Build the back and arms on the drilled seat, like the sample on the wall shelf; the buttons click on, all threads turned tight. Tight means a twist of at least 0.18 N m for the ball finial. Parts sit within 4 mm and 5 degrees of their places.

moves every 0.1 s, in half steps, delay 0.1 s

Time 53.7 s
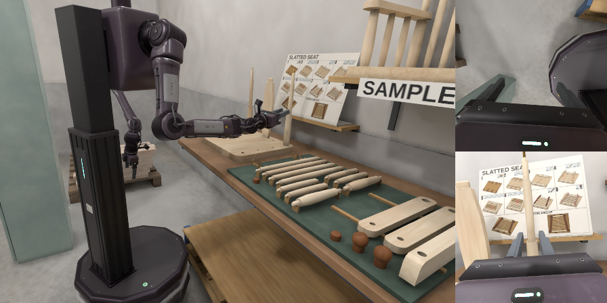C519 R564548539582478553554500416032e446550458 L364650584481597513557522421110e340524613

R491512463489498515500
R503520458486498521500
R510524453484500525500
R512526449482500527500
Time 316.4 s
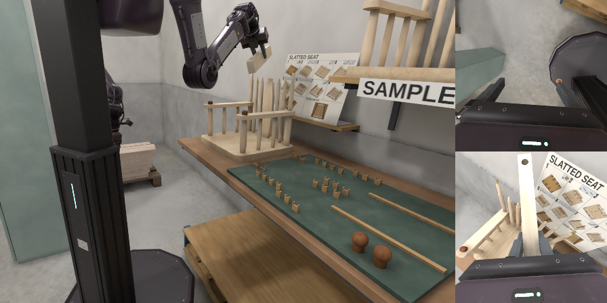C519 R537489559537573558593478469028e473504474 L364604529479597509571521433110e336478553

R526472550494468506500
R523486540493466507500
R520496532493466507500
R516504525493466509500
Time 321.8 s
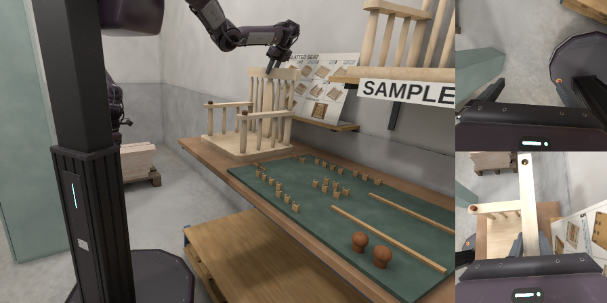C519 R551510581474587543586500551028e494474503 L364604529479597509571522433110e336478553

R498508498
R498508498
R498506496
R498506496
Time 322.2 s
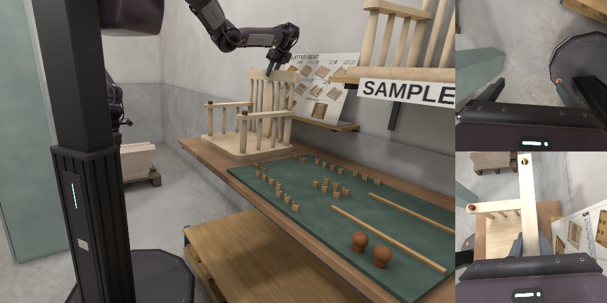C519 R551512581474587543586500551028e494475503 L364604529479597509571522433110e336478553

R498506496
hold
R498496496
R498496498
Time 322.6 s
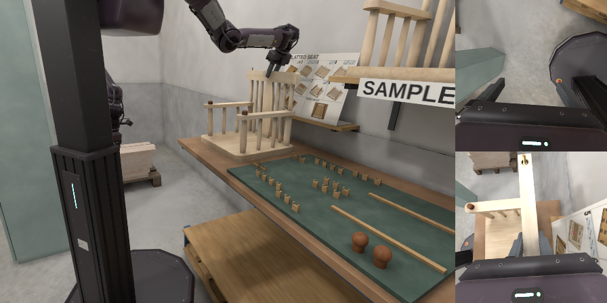C519 R551513580475587543586500551028e494475502 L364604529479597509571522433110e336478553

hold
hold
hold
hold
R498496498500500500516
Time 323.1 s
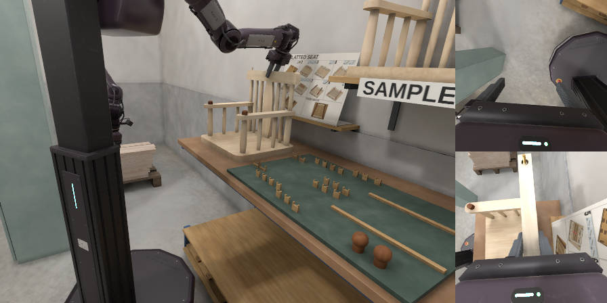C519 R551513581474587543586500551028e494475502 L364604529479597509571522433110e336478553

R498498498
hold
hold
hold
R498486494
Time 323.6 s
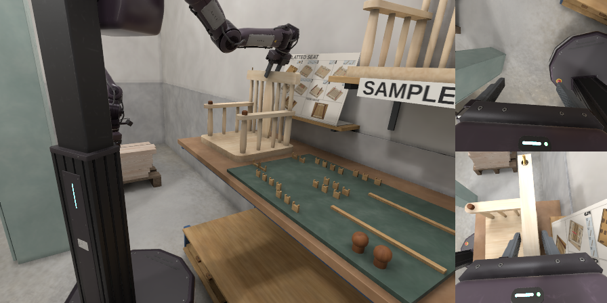C519 R551513581474587543586500551044e494475502 L364604529479597509571522433110e336478553

R503466490
R505446486
R505436484
R504440478500504498500
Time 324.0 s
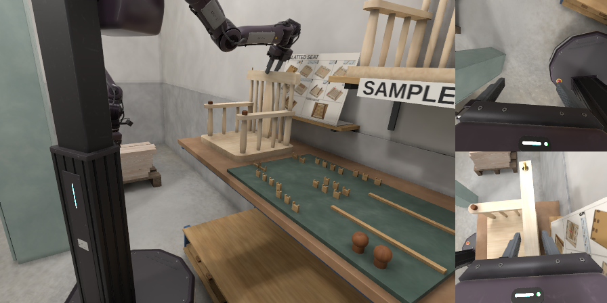C519 R552505579474587543586500551044e494473504 L364604529479597509571522433110e336478553

R500454470500508496500
R495474459498512494500
R490492449497516492500
R487506437497522490500
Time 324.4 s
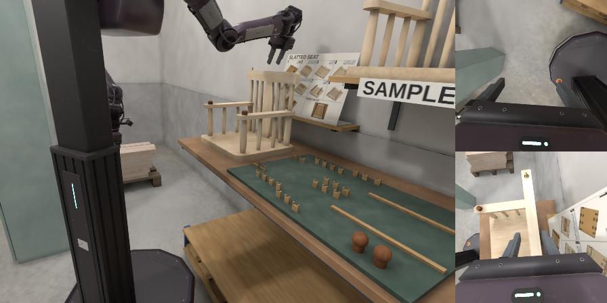C519 R552497572481588544590497544044e488478504 L364604529479597509571522433110e336478553

R484514422495526490500
R485526413491526489500
R489536407489524489500
R496548405487520491500
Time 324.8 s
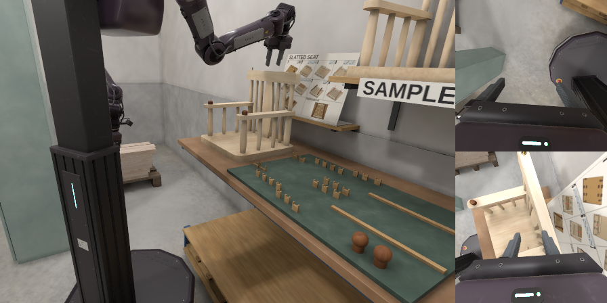C519 R549501555497591541596491527044e477492494 L364604529479597509571521433110e336478553

R499554408485516493500
R503560410483512493500
R505564410482510495500
R505566412482508497500
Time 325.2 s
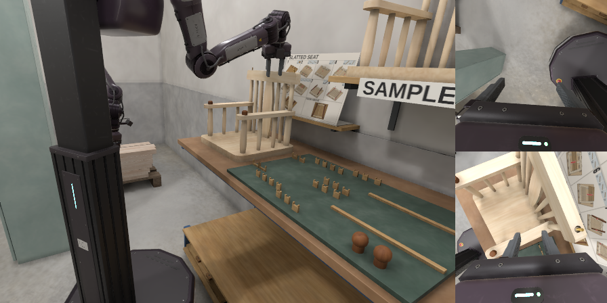C519 R549514535507595530598487517044e472501481 L364604529479597509571521433110e336478553

R507566414482506497500
R509566414482506499500
R509566414482504499500
R509564414484504499500
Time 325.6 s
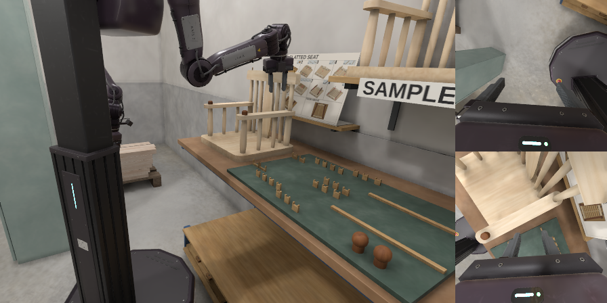C519 R550528516510598517598488513044e470507468 L364604529479597509571521433110e336478553

R509562412486504499500
R509558410488504501500
R509554408490502501500
R509552408490502501500
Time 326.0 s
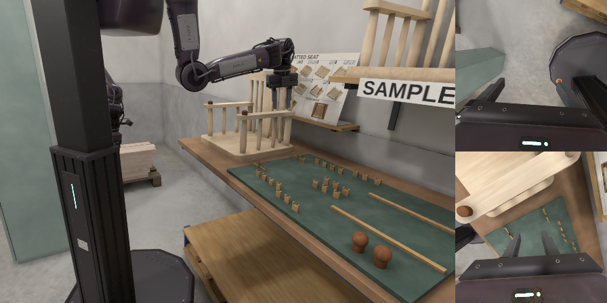C519 R552542497510599506599489512044e467509457 L364604529479597509571522433110e336478553

R509550408492504501500
R511546407494504502500
R510544404496502504500
R510544402496502504500
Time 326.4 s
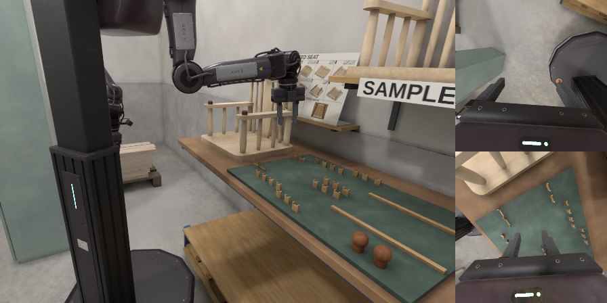C519 R555553477509600501599491510044e465510451 L364604529479597509571522433110e336478553

R510540404498504504500
R512538403498504504500
R512536405498502504500
R510534402500502504500
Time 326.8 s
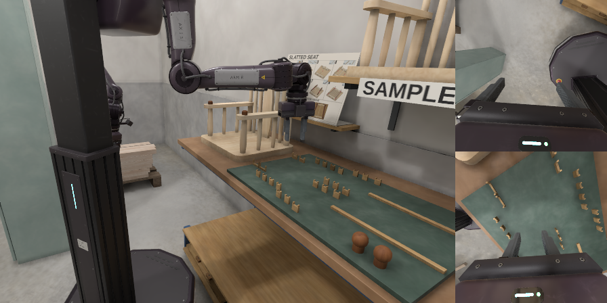C519 R557562456505600499600495508044e467510448 L364604529479597509571522433110e336478553

R510534402500502504500
R509532406502502504500
R511526413502504504500
R508520430
